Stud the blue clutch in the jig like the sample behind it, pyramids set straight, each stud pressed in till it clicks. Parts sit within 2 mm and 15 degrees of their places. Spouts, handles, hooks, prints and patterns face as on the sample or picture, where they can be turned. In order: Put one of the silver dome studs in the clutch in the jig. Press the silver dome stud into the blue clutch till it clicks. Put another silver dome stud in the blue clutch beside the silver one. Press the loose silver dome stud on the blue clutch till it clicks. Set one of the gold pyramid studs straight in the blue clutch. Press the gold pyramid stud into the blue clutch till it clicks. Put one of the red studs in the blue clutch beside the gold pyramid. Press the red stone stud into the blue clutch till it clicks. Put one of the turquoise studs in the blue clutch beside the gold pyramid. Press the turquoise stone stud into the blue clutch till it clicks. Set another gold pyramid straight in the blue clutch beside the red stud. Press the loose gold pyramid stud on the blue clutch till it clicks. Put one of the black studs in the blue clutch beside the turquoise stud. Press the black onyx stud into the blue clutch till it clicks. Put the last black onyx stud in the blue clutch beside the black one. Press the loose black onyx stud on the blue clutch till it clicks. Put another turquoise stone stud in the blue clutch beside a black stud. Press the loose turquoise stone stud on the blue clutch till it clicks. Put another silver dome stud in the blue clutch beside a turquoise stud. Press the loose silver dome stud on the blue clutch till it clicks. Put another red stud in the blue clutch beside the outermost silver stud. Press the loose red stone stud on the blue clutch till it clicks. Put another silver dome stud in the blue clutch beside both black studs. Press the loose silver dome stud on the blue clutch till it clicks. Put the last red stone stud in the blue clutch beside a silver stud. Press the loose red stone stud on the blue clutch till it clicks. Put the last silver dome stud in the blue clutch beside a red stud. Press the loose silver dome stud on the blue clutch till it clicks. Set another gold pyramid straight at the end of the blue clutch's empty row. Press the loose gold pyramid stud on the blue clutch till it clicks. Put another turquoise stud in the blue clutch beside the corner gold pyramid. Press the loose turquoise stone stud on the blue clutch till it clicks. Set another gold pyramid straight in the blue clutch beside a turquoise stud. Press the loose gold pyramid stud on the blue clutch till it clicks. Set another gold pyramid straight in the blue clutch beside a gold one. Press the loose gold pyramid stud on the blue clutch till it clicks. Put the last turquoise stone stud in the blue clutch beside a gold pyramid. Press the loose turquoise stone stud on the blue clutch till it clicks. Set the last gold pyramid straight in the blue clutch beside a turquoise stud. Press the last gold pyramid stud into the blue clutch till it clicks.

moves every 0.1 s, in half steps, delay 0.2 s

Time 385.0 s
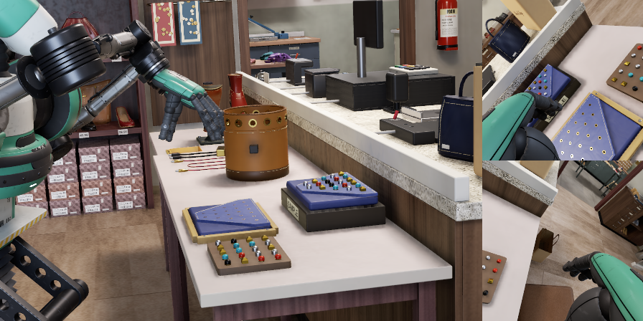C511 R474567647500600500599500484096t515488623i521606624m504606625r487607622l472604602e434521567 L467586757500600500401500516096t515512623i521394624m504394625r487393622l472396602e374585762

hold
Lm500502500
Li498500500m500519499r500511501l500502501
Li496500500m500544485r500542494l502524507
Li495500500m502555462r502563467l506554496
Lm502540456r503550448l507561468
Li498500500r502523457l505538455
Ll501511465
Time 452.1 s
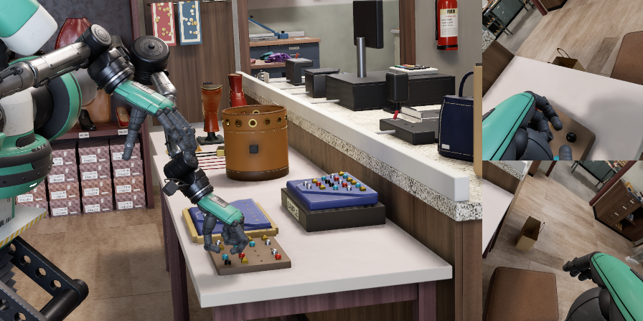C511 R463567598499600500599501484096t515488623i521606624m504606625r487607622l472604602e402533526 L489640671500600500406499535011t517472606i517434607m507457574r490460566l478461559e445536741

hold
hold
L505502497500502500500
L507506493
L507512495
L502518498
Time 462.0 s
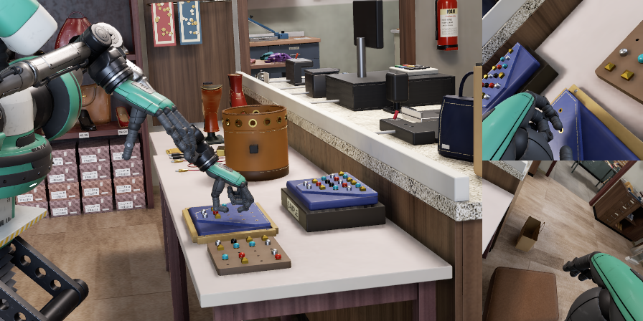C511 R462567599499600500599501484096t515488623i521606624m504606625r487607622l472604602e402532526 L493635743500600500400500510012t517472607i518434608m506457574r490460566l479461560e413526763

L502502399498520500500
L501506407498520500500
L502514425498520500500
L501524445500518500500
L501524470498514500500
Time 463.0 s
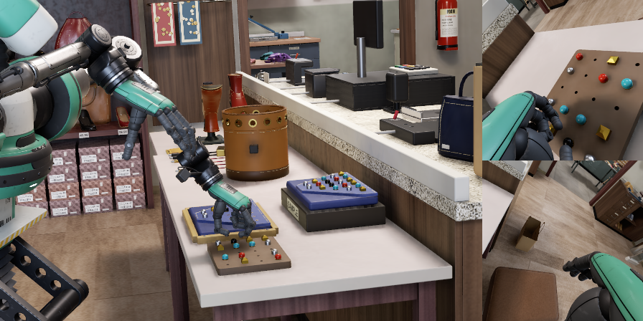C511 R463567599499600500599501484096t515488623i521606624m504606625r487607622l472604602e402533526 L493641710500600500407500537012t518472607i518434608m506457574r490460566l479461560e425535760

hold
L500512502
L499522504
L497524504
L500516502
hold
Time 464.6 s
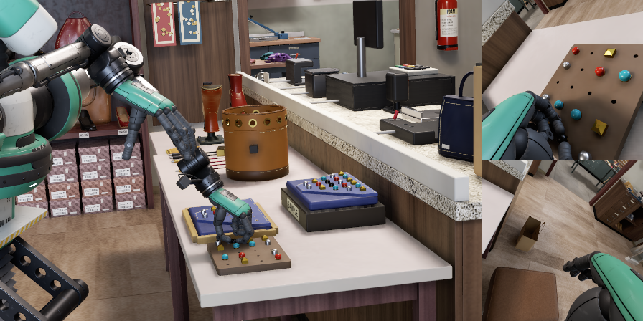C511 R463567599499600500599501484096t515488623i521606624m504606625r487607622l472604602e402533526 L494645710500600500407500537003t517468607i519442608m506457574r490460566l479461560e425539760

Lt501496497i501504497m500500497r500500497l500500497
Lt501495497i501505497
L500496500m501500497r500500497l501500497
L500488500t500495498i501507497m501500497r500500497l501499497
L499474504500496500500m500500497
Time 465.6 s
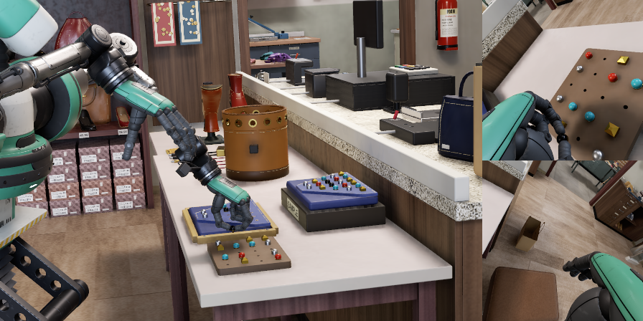C511 R463567598499600500599501484096t515488623i521606624m504606625r487607622l472604602e402533526 L493637714500600500405500530002t518467606i519442608m507457566r491460559l479460553e422533761

L492496614500474500500i501507496m500499498l500499499
L491500616500474502500r500499499l500499499
L492500614502474502500m500499499
L492502610502474500500r500499499
L492506596502474500500
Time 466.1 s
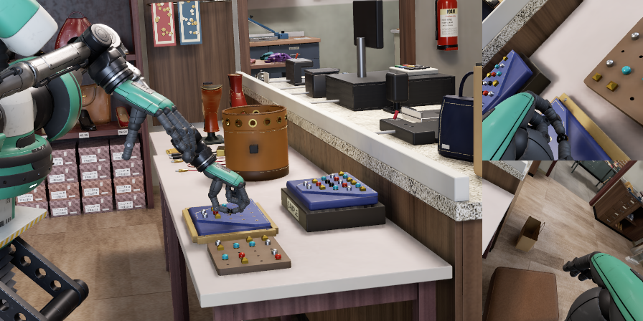C511 R462567599499600500599501484096t515488623i521606624m504606625r487607622l472604602e402533526 L491634739500600499400500510003t518466606i519442608m506456563r490459557l478459552e411526764

L494514576502474500500
L496518548502478500500r500498499
L498520524500484500500
L499514508
hold
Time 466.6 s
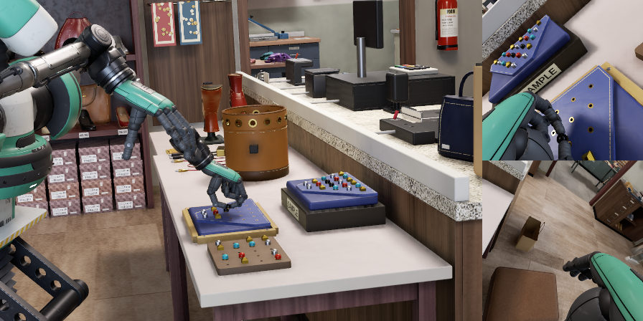C511 R462567599499600500599501484096t515488623i521606624m504606625r487607622l472604602e402533526 L490637761500600500401500486003t518466606i519442608m506455563r490458556l478458551e407527765

L500500498502500500500
hold
hold
L498504500
L498508500
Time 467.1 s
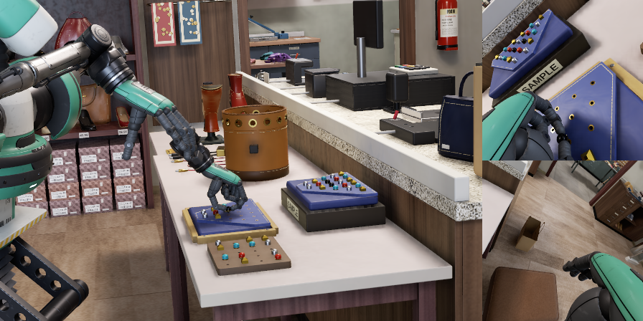C511 R463567599499600500599501484096t515488623i521606624m504606625r487607622l472604602e402533526 L490638761500600500401500484003t518466606i519442608m506455563r490457556l478458551e407530766

L498512500
L500514500
hold
hold
hold
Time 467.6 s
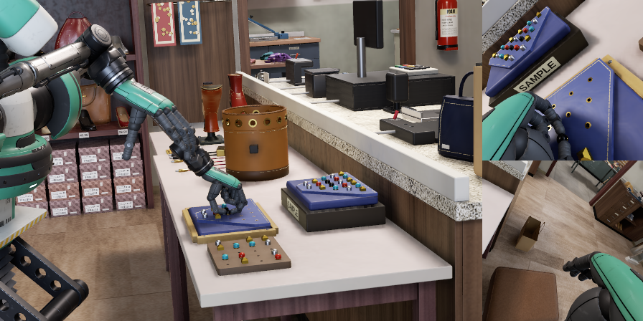C511 R463567599499600500599501484096t515488623i521606624m504606625r487607622l472604602e402533526 L489641761500600500401500484003t518466606i519442608m506455563r490457556l478458551e407532767

Lt500497499i501505498
L500498500t500499499i500502499
Lt500501500i500499500
Lt500502500
Lt500503500i500498500
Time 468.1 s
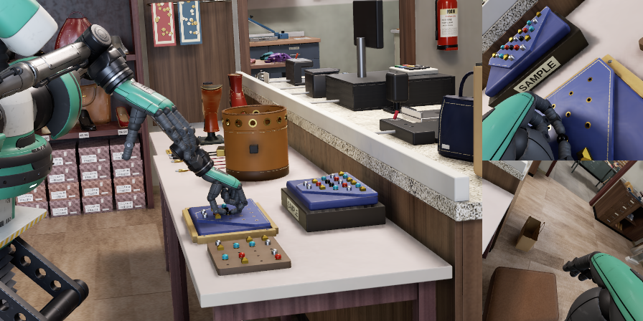C511 R462567599499600500599501484096t515488623i521606624m504606625r487607622l472604602e402533526 L489641761500600500401500484003t518467606i519442608m506455563r490457556l478458551e407532767

L500498500t500503500i500497500
L500492500t500505500i499493499m500500502r500501501l500501501
L500486500t500502500i499494500m500501506r500501502l501502503
L506482503i499496500m500500506r500502506l500502505e510478491
L513486504m500500506r500501504l500501503e516482490
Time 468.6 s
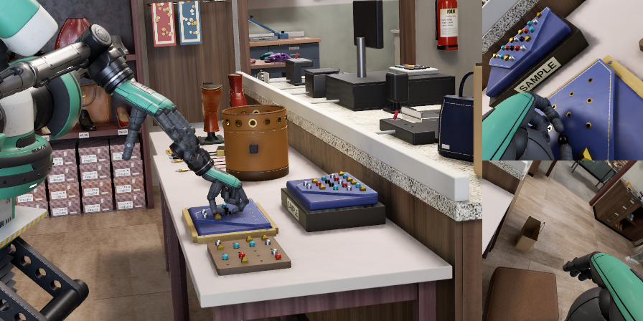C511 R463567599499600500599501484096t515488623i521606624m504606625r487607622l472604602e402533526 L489640761500600500401500484009t518471606i518438608m506455563r490457556l478459551e407532767

L517494505m500500505r500501507l500500502
L518504503t499500500m500501504l501500502
L510514502
L502522500m500500502l500500502
L498534502l500500502
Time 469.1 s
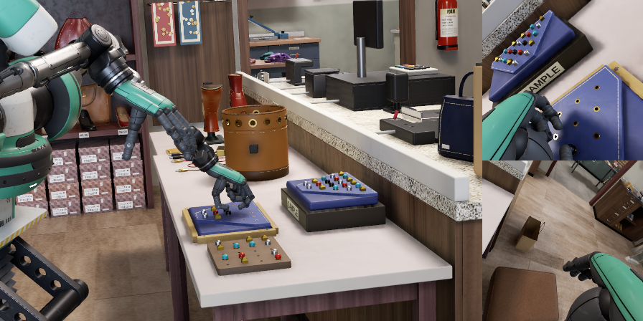C511 R463567599499600500599501484096t515488623i521606624m504606625r487607622l472604602e402533526 L493638762500600500401500484012t518472606i518434608m506456573r490459565l479461557e410529765

L496548501
L497546504t501502504l500500502
L501540504t501504508
Lt502506510
Lt502507511
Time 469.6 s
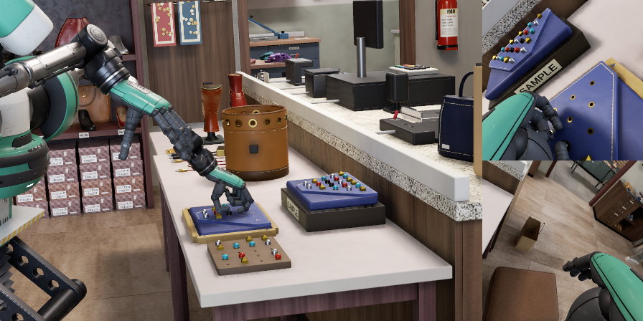C511 R461567598500600500599500484096t515488623i521606624m504606625r487607622l472604602e402533526 L492641762501600501401501484008t516468599i517434608m506456574r490459566l479461559e410534767

Lt502508512
L503526505t502508512
L503506505t503509513
L504494503498502502500t503509512
L502486500500506500500t503509509
L500486486500512500500
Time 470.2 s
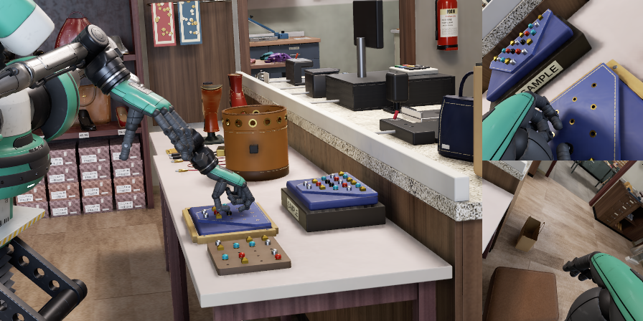C511 R462567598500600500599500484096t515488623i521606624m504606625r487607622l472604602e402533526 L493639762500600500401500485010t517470605i517434608m506456574r490459566l478461560e410531766

L502486464500516500500t502506503
L508490440500518500500t500503500
L515492421500520498500t498496495
L519498408498520498500t498494494e519510497
L520500402500520500500e528510492
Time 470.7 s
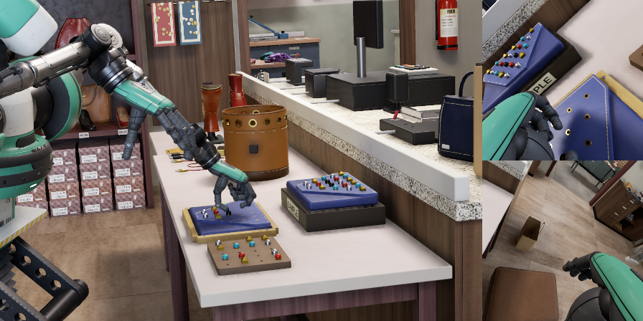C511 R462567599499600500599501484096t515488623i521606624m504606625r487607622l472604602e402533526 L494636756499600500400499495018t520479613i517434608m506456574r490459566l478461560e413526763

L518500400500520500500e532514491
L516500399500520500500t500498499
L518498400498518500500t500499499
L518500400498518500500
L520500404500520500500
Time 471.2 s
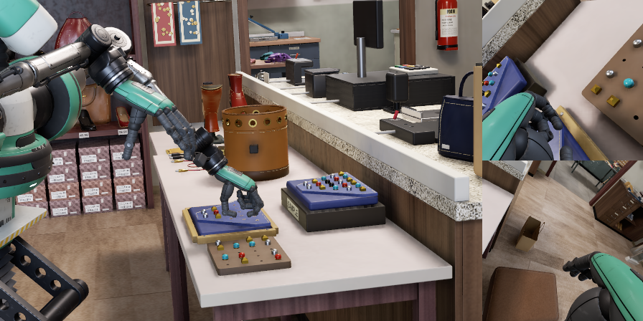C511 R463567599499600500599501484096t515488623i521606624m504606625r487607622l472604602e402532526 L499635731500600501401500512012t518472607i517434608m506456574r490459566l478461560e419529761

L519504408500520500500
L515510419498520500500
L510520439498520500500
L506524464498516498500
L503522484498510498500
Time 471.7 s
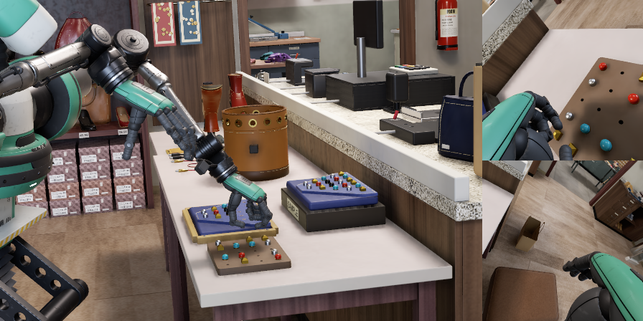C511 R463567599499600500599501484096t515488623i521606624m504606625r487607622l472604602e402532526 L504637707499600501404499529012t518472606i517434608m506456574r490459566l478461560e432531754

L500516498498506500500
hold
L500500500500500500500
hold
hold
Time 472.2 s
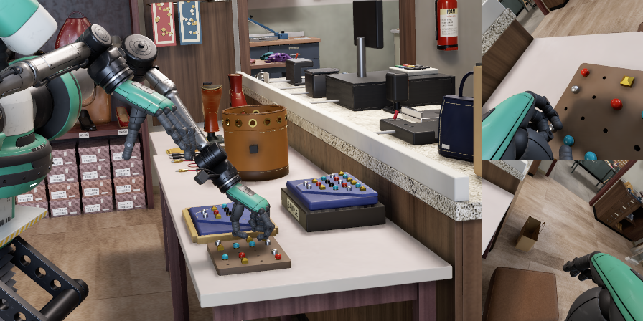C511 R463567599499600500599501484096t515488623i521606624m504606625r487607622l472604602e402532526 L504641702500600500407500537012t518472606i517434608m506456574r490459566l478461560e436534751

L500512500
L500522500
L500524500
L500516500
hold
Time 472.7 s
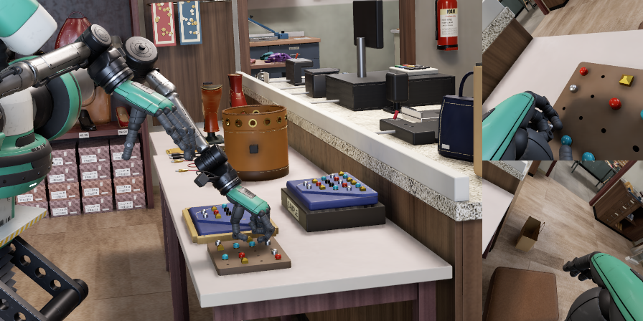C511 R462567599499600500599501484096t515488623i521606624m504606625r487607622l472604602e402532526 L504643702500600500407500537012t518472606i517434608m506456574r490459566l478461560e436536752

hold
hold
Lt500496500i500505500
hold
Lt500496500i501505500
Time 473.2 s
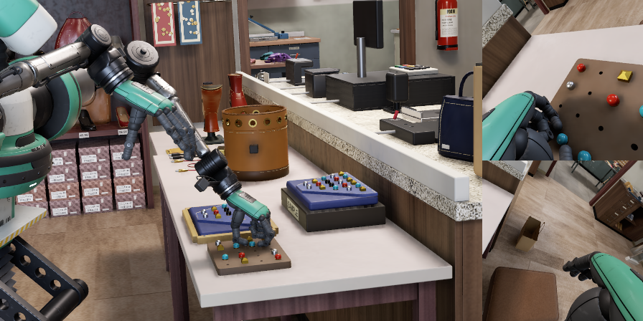C511 R462567599499600500599501484096t515488623i521606624m504606625r487607622l472604602e402532526 L504645702500600500407500537012t518472606i518434608m506456574r490459566l478461560e437538752

Li501505500
Lt500498500i501505500
Lt500498500i500505500
Lt500501500i500501500
Lt500498498i500502498m500500498r500500499l501500499
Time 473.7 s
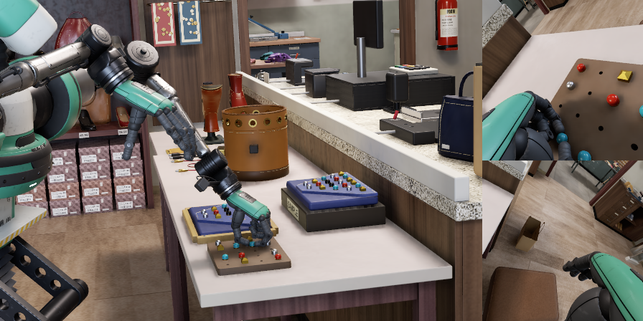C511 R462567599499600500599501484096t515488623i521606624m504606625r487607622l472604602e402532526 L504645702500600500407500537003t518467607i519442608m507456574r490459566l478461560e437538752

Lt501495497i501504497m500500497r500500497l501500497
Lm500500497
L500496500t500494498i501506498m500500497r500500497l501500497
L500488500m500500497r500500497l501500498
L500474502500496500500i501507497m500500497l500500498
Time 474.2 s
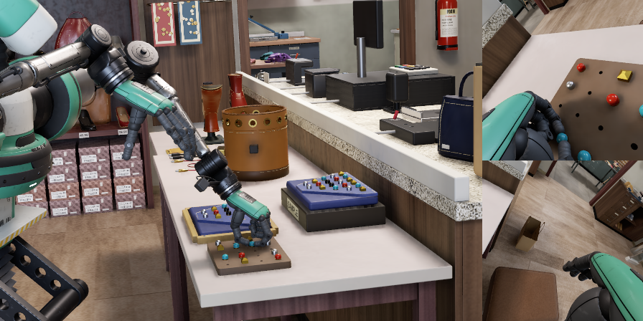C511 R463567599499600500599501484096t515488623i521606624m504606625r487607622l472604602e402532526 L504645702500600500407500537002t518467606i519442607m507456572r490459563l479461557e437538752

L497458508500490500500m500500497r500500497l500500498
L491450529500484500500e472460512
L484454560500478500500m500500497r499499497l500499498e451468528
L478470588502476500500e434484542
L471486603500474500500m500500497l500499498e428498545
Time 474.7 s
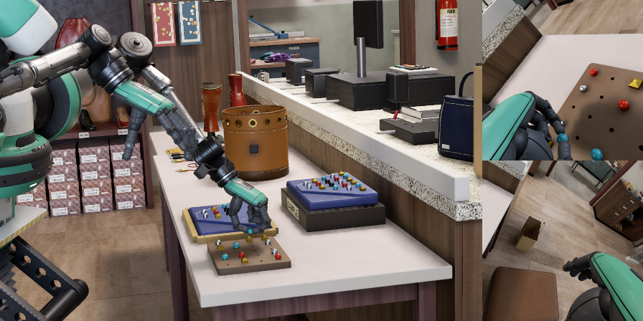C511 R463567599499600500599501484096t515488623i521606624m504606625r487607622l472604602e402533526 L503637706500600500404500530002t518467606i518442608m507456567r491460559l479461554e433533753

L468498610500474500500
L468500610500474502500m500499498r500499499l500499498
L470502609502474502500
L472500607502474500500
L475506593502474500500r500499499
